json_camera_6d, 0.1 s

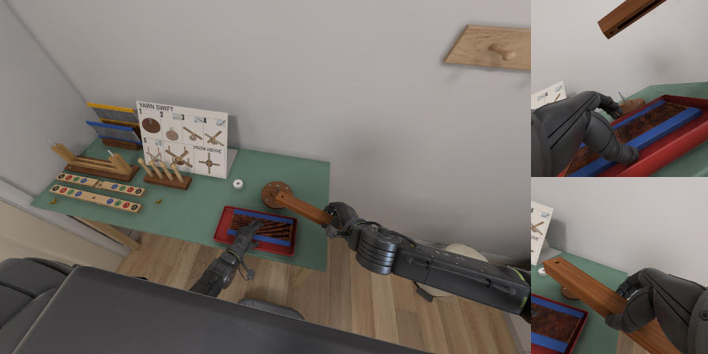R 176 120 587, -36 37 86, 35 -80 49, 29, tips 13 18 105, 18 61 105, 4 59 105, -11 56 102, -23 57 92. L -27 214 763, 45 10 89, -17 99 -2, 56, tips 13 -4 104, 20 -73 106, 5 -73 105, -8 -34 55, -18 -33 49. Base. Head 12 54. Camera 784, 0 -59 -81
{"right": {"position": [0.176, 0.120, 0.587], "rotation": [-0.867, -0.472, -0.162, 0.346, -0.802, 0.487], "gripper": 0.029, "thumb": [0.013, 0.018, 0.105], "index": [0.018, 0.061, 0.105], "middle": [0.004, 0.059, 0.105], "ring": [-0.011, 0.056, 0.102], "little": [-0.023, 0.057, 0.092]}, "left": {"position": [-0.027, 0.214, 0.763], "rotation": [0.877, 0.142, -0.459, -0.171, 0.985, -0.022], "gripper": 0.056, "thumb": [0.013, -0.004, 0.104], "index": [0.020, -0.073, 0.106], "middle": [0.005, -0.073, 0.105], "ring": [-0.008, -0.034, 0.055], "little": [-0.018, -0.033, 0.049]}, "base": [0.000, 0.000, 0.000], "head": [0.209, 0.942]}

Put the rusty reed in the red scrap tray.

{"right": {"position": [0.176, 0.120, 0.587], "rotation": [-0.867, -0.472, -0.161, 0.346, -0.802, 0.486], "gripper": 0.014, "thumb": [0.013, 0.040, 0.098], "index": [0.018, 0.049, 0.103], "middle": [0.004, 0.051, 0.102], "ring": [-0.010, 0.053, 0.101], "little": [-0.023, 0.057, 0.092]}, "left": {"position": [-0.028, 0.216, 0.759], "rotation": [0.877, 0.142, -0.459, -0.171, 0.985, -0.022], "gripper": 0.056, "thumb": [0.012, -0.005, 0.104], "index": [0.020, -0.074, 0.106], "middle": [0.005, -0.074, 0.105], "ring": [-0.008, -0.034, 0.055], "little": [-0.018, -0.033, 0.049]}, "base": [0.000, 0.000, 0.000], "head": [0.210, 0.942]}
